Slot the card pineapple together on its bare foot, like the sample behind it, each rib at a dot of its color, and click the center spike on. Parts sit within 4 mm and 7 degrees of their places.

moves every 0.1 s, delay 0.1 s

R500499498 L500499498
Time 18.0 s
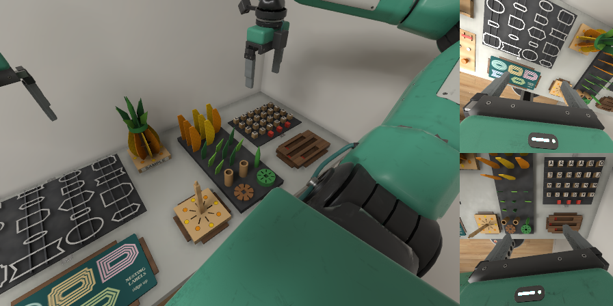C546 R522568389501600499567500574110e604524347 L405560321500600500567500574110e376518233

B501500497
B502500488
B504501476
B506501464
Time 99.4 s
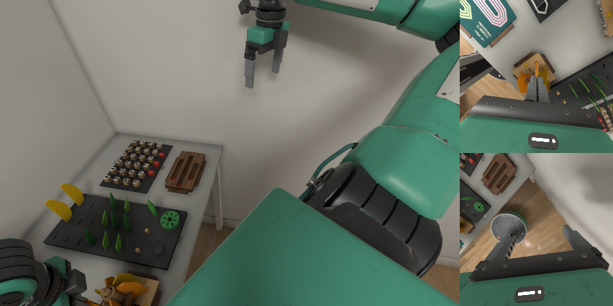C546 R522568389501600499567500574110e604525347 L425631269499600500443499582002e361590204

hold
L501500499
L502502500
L503503500e503508502
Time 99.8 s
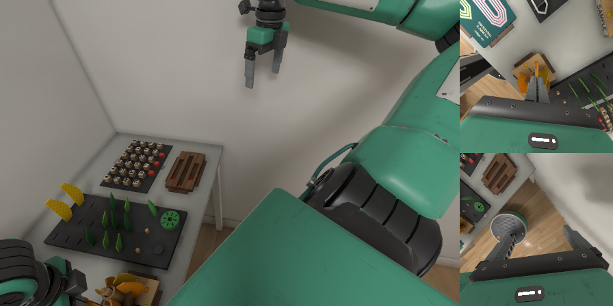C546 R522568389501600499567500574110e604525347 L425631269499600500444499583002e361590204

L504503501e504512503
L504502501e505513504
L505501502e506514505
L505501502e507514505
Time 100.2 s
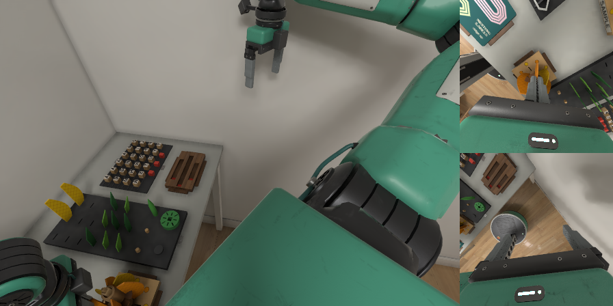C546 R522568389501600499567500574110e604524347 L427633270499600500444499583002e363594205

L505501502e506513503
hold
hold
hold
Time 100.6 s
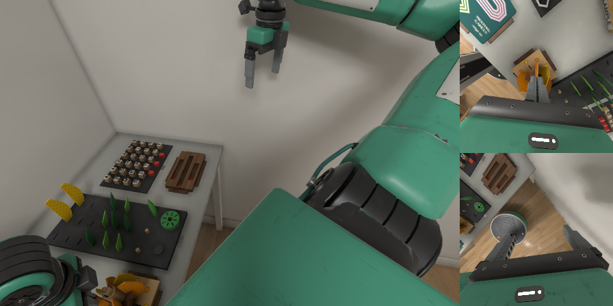C546 R522568389501600499567500574110e604525347 L428633271499600500444499583002e365599207

hold
L501500499501499499500e502507497
L501501499502498498500e504510495
L501502499
L501504499
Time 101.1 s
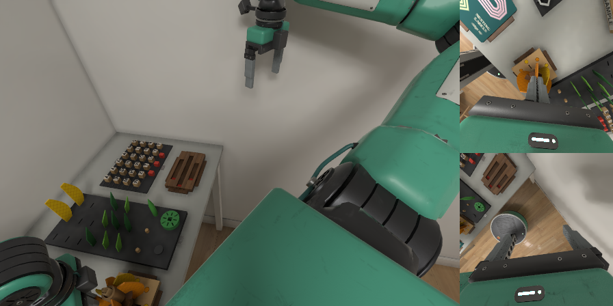C546 R522568389501600499567500574110e604524347 L428633271500600501442499582002e366601206

L501506499
L500506499
L500507499
L500506499
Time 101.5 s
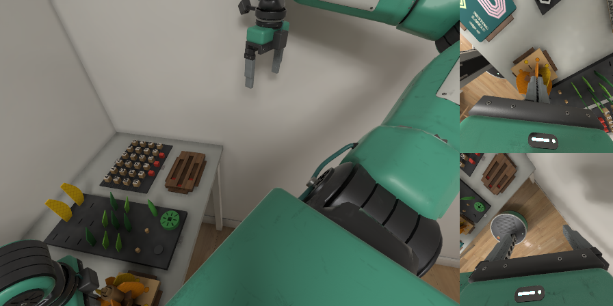C546 R522568389501600499567500574110e604524347 L428636271501600501442499582002e366602205

L500506499
hold
hold
hold
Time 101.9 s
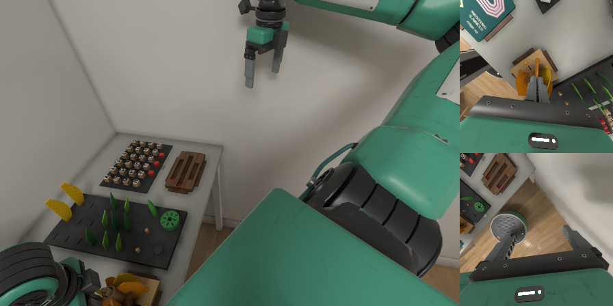C546 R522568389501600499567500574110e604524347 L428637271501600502442499581002e366603204

L500500499500500500509
L500500499500500500510
L500500499500500500507
hold
L501499498
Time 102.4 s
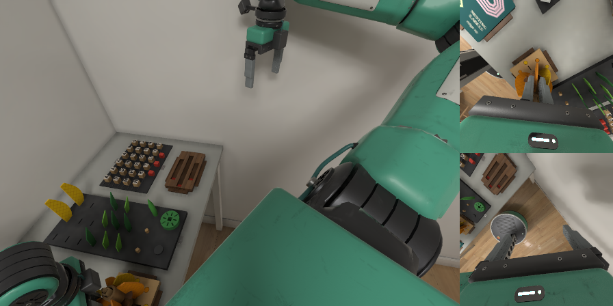C546 R522568389501600499567500574110e604524347 L428638271501600501442499581012e366603204

hold
hold
hold
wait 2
L500489499
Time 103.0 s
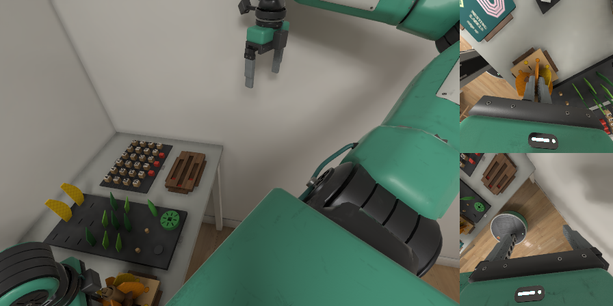C546 R522568389501600499567500574110e604524347 L429637271501600501442499581008e366603204

L499478500
L493469505500503500500e491476510
L486465512500508500500e486459511
L474470525500522500500e485449510
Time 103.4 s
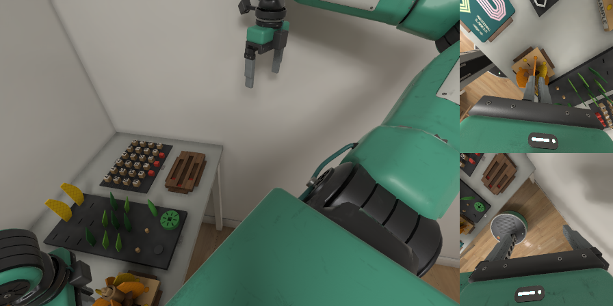C546 R522568389501600499567500574110e604524347 L426627273501600501445499584008e365598207

L464479536500536500500e490457510
L460487539500543500500
L462494537501546500505
L465499534501547501500
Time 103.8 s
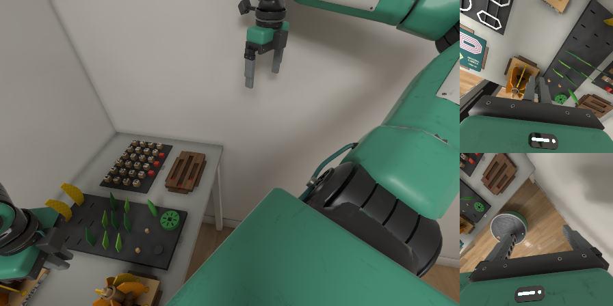C546 R522568389501600499567500574110e604524347 L411619289501600500496500600008e360581211

L466501532501548501500
L467502532501548501500
L467503532501548501500
L467505532501548500500e505491519
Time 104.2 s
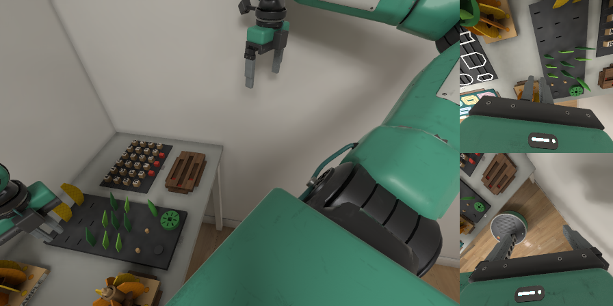C546 R522568389501600499567500574110e605524347 L396620303500600500563500578013e361577217

L466507533501548500500
L463509536501548501500
L461511538501546501500
L461513538501538501500
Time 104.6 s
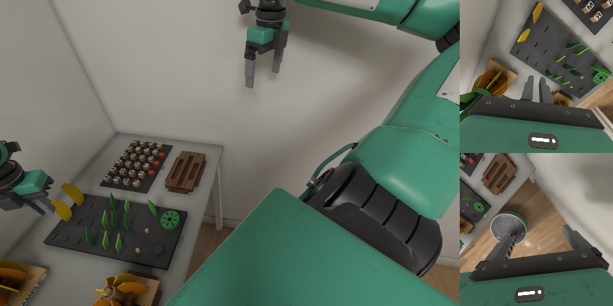C546 R522568389501600499567500574110e605524347 L380623319501600500598499517013e364574226

L465514534501528501500
L476514523500516501500
L487512513e511502516
L495507504e505499508
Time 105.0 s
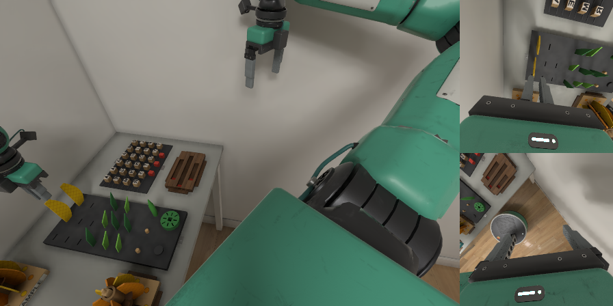C546 R522568389501600499567500574110e605524346 L367629332501600500598499482013e370574237

Le502500503
hold
hold
hold
hold
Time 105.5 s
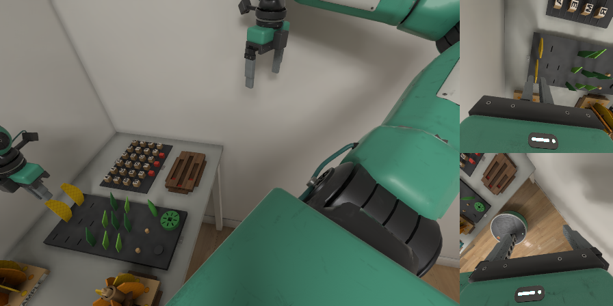C546 R522568389501600499567500574110e605525347 L367630333500600500598500482013e371574239

L501506499
L500512500
L500515499
L500513499
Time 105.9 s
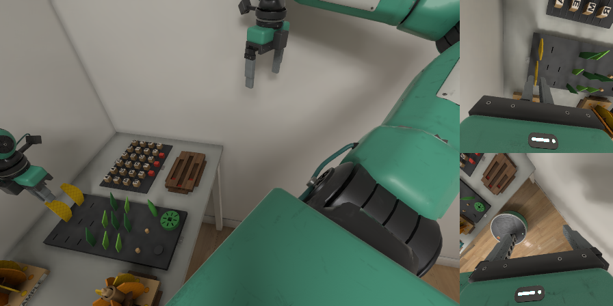C546 R522568389501600499567500574110e605525347 L367634333500600500598500482013e371575240

L500510498
L501506498
hold
L500500499
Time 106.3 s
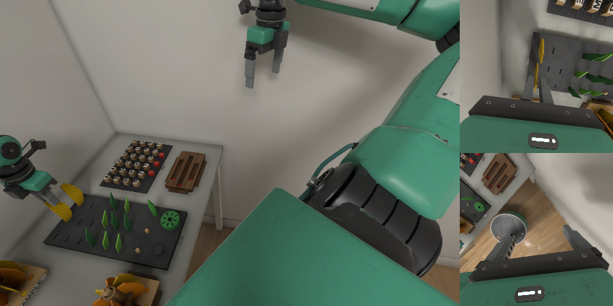C546 R522568389501600499567500574110e605525347 L367638333500600500598500482013e372578240

L500499499501500500487
hold
L500499498500500500500
hold
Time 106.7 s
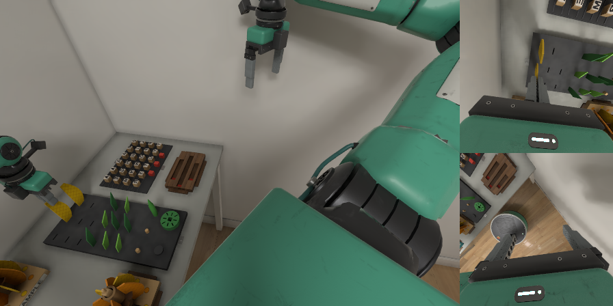C546 R522568389501600499567500574110e605525347 L367638333500600501598500482002e372578239

hold
hold
L500489498
L501478498
L507463495500501500500
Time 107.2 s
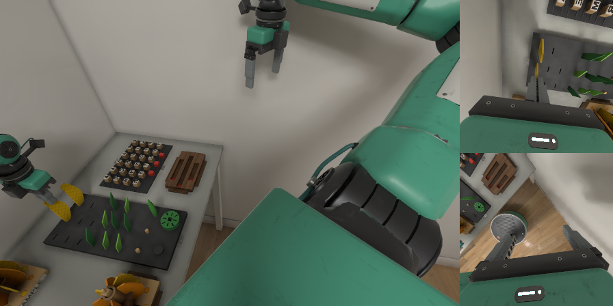C546 R522568389501600499567500574110e605525346 L367635333500600500598500482002e372578239

L515454490500503500500e493478495
L528453483500509500500e491478491
L540458477500515499500e491484488
L549467472500519499500e492489488
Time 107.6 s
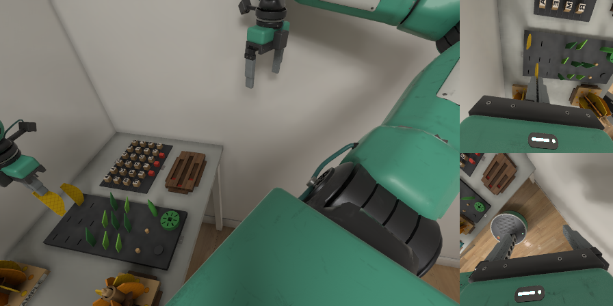C546 R522568389501600499567500574110e605525347 L376617328499600501596501473002e368569236

L553475469499522499500e494492490
L555482468499524500500e496494493
L557486467500526499500e497497494
L557490466499528499500e499500498
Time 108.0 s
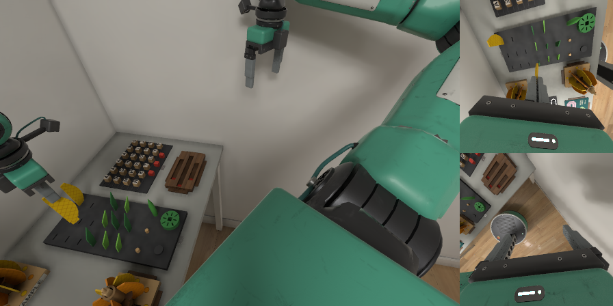C546 R522568389501600499567500574110e605524347 L396607318499600501585501447002e365565230

L557493465499529499500e501501502
L557497465499529499500e502501505
L558500465500529499500
L557503464500529499500
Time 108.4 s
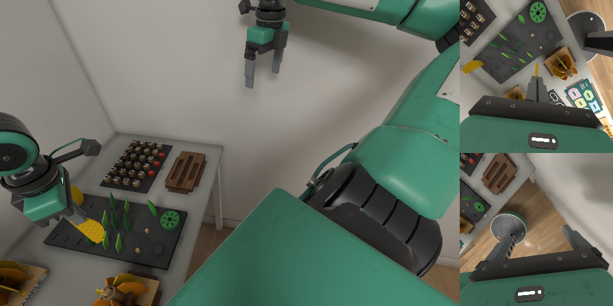C546 R522568389501600499567500574110e604524347 L424604301500600500550501414002e365564230

L556506463499528499500
L556511462499526500500
L553515462500525500500
L545523462500522499500
